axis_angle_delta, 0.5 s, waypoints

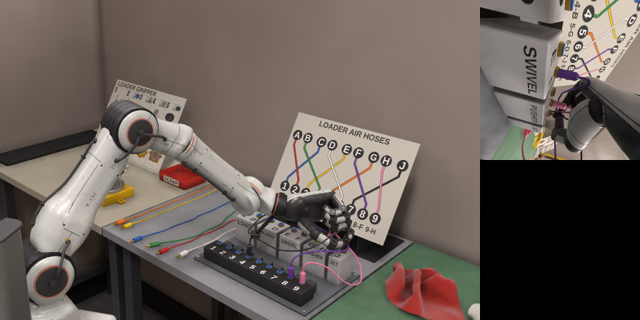R 494 -625 116, -42 -82 -39, 87 -49 10, 0, tips 24 51 154, 26 77 156, 9 63 90, -14 58 81, -31 58 73. Base. Camera -938 -658 890, 91 21 -36, 23 -97 2

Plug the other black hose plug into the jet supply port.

position: -0.2 0.1 -0.1; rotation: -0.65 -0.70 -0.29 0.2; thumb: 0.4 2.6 -1.4; index: 0.5 -2.3 -1.5; middle: 0.0 0.1 -0.1; ring: 0.0 0.2 -0.2; little: 0.1 0.0 0.0
base: 0.0 0.0 0.0
